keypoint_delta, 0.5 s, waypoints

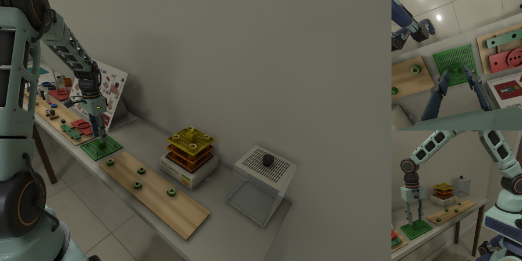R -371 534 742, 0 100 0, -75 0 66, 44. Base. Camera 1401, 4 54 84, 100 -8 0

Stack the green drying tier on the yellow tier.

R500529499501500502501500502 B500500500
